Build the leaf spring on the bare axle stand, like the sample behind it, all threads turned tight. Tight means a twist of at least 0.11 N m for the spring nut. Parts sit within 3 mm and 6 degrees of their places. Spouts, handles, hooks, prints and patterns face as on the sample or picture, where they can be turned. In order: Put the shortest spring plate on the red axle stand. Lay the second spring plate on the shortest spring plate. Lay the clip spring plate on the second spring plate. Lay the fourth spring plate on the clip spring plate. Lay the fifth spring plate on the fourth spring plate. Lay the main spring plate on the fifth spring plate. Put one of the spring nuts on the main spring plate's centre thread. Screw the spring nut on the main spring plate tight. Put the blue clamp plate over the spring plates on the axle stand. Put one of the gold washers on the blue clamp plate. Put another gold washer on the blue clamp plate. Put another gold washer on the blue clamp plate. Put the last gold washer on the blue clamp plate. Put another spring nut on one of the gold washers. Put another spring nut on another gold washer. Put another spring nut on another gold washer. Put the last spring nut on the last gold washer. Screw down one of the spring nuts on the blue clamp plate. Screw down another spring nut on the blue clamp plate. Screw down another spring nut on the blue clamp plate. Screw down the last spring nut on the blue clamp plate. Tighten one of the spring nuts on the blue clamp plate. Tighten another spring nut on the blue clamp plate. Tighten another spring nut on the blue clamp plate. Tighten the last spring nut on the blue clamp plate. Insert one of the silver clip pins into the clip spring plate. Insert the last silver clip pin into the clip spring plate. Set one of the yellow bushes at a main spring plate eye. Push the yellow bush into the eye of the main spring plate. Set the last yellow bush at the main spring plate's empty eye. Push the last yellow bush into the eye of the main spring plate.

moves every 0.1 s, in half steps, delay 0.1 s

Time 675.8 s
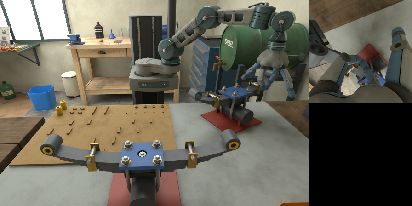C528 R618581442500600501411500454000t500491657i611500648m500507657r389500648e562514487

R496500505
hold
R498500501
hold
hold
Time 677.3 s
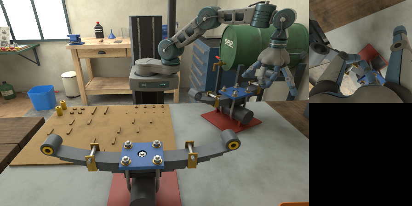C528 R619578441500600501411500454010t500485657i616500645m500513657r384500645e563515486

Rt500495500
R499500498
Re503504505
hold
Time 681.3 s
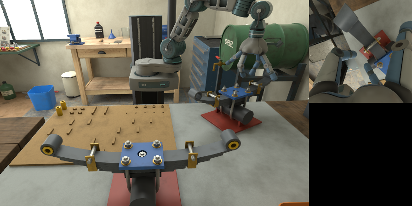C528 R607572463500600500412500453036t500473657i624500638m500528657r375500638e551497507

R428468496498484501500
R405488492499478503500
R393504493498474504500
R390512492498474504500
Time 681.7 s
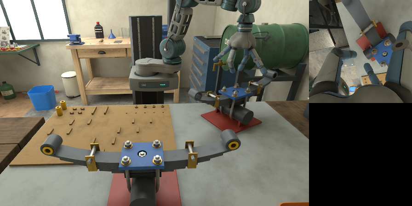C528 R590567462499600499419498442036t500473657i624500638m500528657r375500638e541492511

R391516494498474504500
R390516492499474506500
R390516492499474506500
R390514492499474506500e454498532
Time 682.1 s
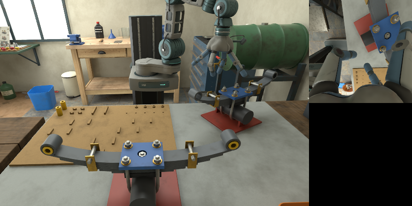C528 R567570460497600497432496427036t500473657i624500638m500528657r375500638e527489517

R390514492499474506500
R391514494499474506500
R390516492499474506500
R390516492499474506500
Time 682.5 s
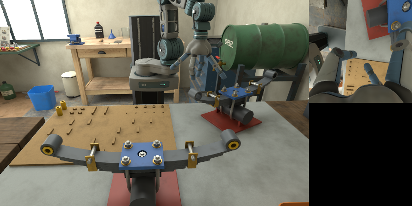C528 R543573459496600495448493415036t500473657i624500638m500528657r375500638e517489524

R392514491499474506500
R392514491500474507500
R390514492500474507500
R391514494499474506500
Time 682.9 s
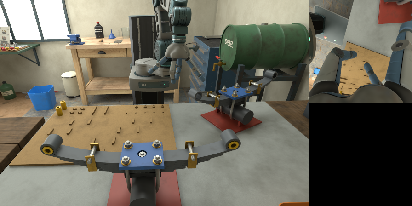C528 R520577458493600493467491406036t500473657i624500638m500528657r375500638e510492530

R390514492499476506500
R390516492500476507500
R392516491500474507500e507504488
R392514491500474507500e529496474
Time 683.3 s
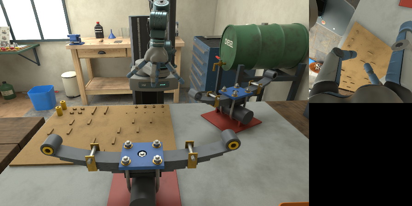C528 R496580456492599491485489402036t500473657i624500638m500528657r375500638e506495532

R393514493500474507500e531490459
R392514491500474507500e514488448
R389514490500474507500e499486439
R390514492500474507500e489484431
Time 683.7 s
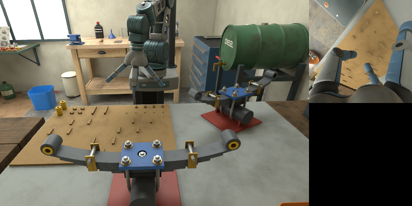C528 R473583455490599489505489401036t500473657i624500638m500528657r375500638e511493524

R390514492500474507500e477482427
R390514492500474507500e462482427
R390514492500476507500e448486431
R390514492501476509500e436492441
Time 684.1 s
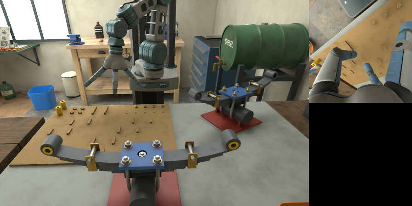C528 R449586454488598487525490404036t500473657i624500638m500528657r375500638e505490508

R391514489501474509500
R389514490500474507500
R390516492500474507500
R392516491500474507500
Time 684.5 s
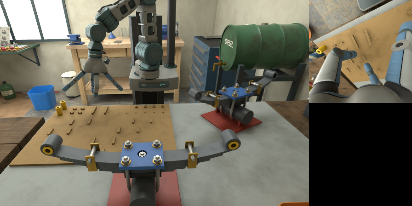C528 R426590452486598486543493410036t500473657i624500638m500528657r375500638e489489497

R392514491501474509500
R392514491501476509500
R395514492500476507500
R400514493500476507500
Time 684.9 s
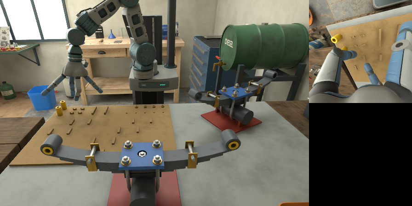C528 R402593451484597484560497420036t500473657i624500638m500528657r375500638e469491491

R413512494500480507500
R430508495500484507500
R455506496499490506500
R475504497499494503500
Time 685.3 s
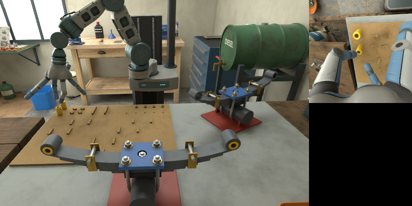C528 R385595450483597482571500430036t500473657i624500638m500528657r375500638e453494488

R490500499
R497498499
hold
hold
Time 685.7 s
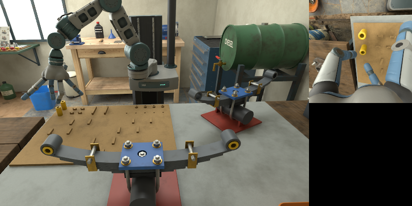C528 R383595449482597482572500431036t500473657i624500638m500528657r375500638e450495488

hold
R500516500
R502534499
R502542499
R502542499
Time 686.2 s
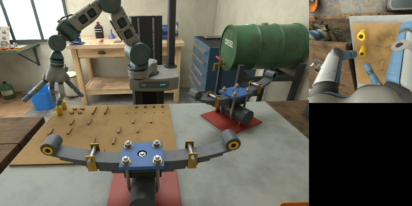C528 R383600449482597482572500431036t500473657i624500638m500528657r375500638e448497487

R501536502
R500526500
R500514500
hold
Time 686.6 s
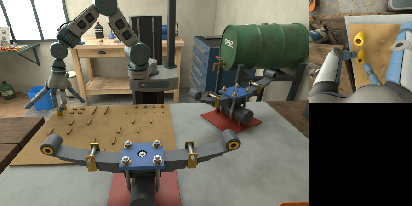C528 R383607449482597482572500431036t500473657i624500638m500528657r375500638e445498485

hold
hold
Rt500505500m500495500
hold
hold
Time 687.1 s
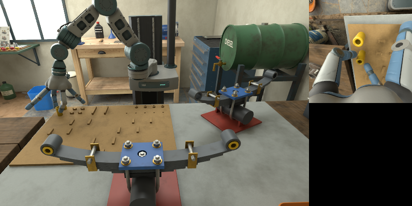C528 R383607449482597482572500431034t500474657i624500638m500527657r375500638e445498485

Rt500505500m500495500
Rt500505500m500495500
Rt500505500m500495500
Rm500498500
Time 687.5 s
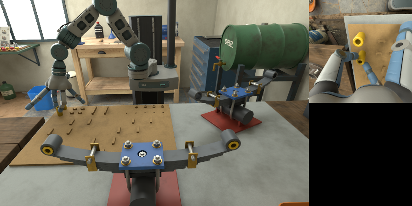C528 R383607449482597482572500431022t500480657i624500638m500521657r375500638e445498485

Rt500503498m500494497r501500501
Rt500506496i496500503m500488494r504500504
Rt500509495i493500506m500484492r507500506
Rr507500506
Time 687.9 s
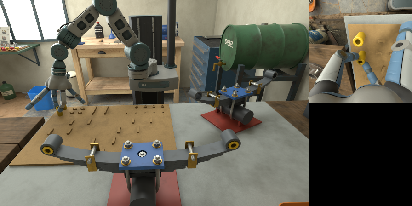C528 R383607449482597482572500431019t500482657i623500639m500520657r376500639e445498485

Rt500509496i493500505r507500506
Ri493500505r507500505
Ri493500505r507500505
Ri493500505r507500505
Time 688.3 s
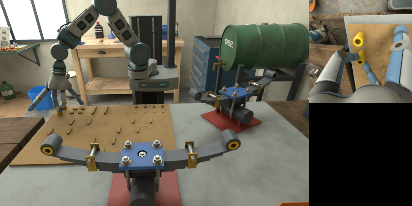C528 R383607449482597482572500431018t500482657i615500646m500519657r385500646e445498485

R496498498505500497500i493500505r507500505
R494498494512500490500i493500504r507500505
R492498491519500481500i493500504r504500503
R488498489522500479500i494500503r501500500
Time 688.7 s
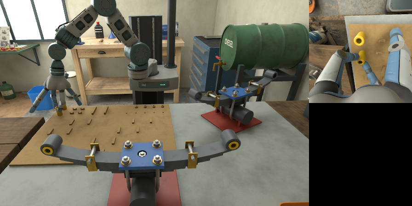C528 R383607449486598486572500431018t500482657i607500651m500519657r393500651e443499484

R487500487525500477500i494500503r497500498
R489502486527500475500
R489502486520500480500i496500502r497500498
R490502488
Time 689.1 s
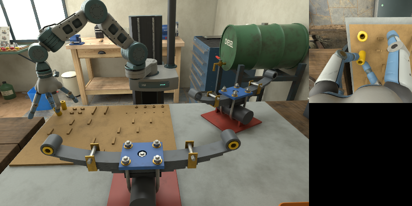C528 R380607447503600504572500431018t500482657i600500655m500519657r392500651e433507477

R492502491
R492502491498500504500
R489504490496500505500
R491506489495500503500
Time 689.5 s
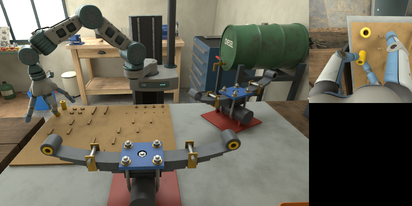C528 R378607444506600507572500431018t500482657i598500656m500519657r391500650e429511474

R492508491495500503500
R490510492496500505500
R492512491496500505500
R493514493496500505500
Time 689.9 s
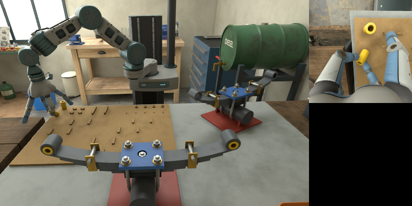C528 R376609442503600504572500431018t500482657i598500656m500519657r391500650e428511474

R494514494495500503500
R496512493495500503500
R494512494
R494514494
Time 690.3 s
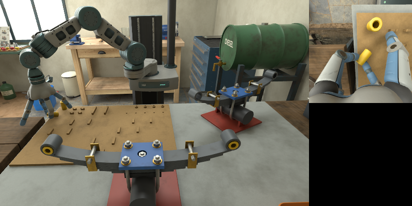C528 R375611441501600501572500431018t500482657i598500656m500519657r391500650e428512474

R495512496498500501500
hold
hold
hold
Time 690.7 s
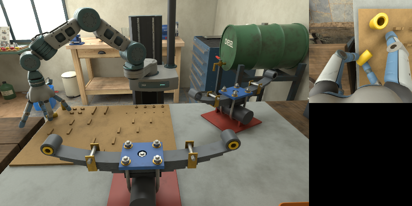C528 R374614440500600500572500431018t500482657i598500656m500519657r391500650e427513474

hold
Rt500516492i503500498m500473484r498500498
R500498500t500526483i504500498m500460469
R500488500t500530479i502500499m500455462
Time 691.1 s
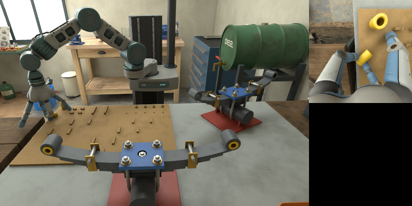C528 R374613440500600500572500431017t500483656i599500655m500519657r390500650e427513474

R500476500t500530479i499500501m500455462r500500499
R500470500t500529480i497500501r501500501
R500474500i497500501m500455461r502500501
R500484500r506500504
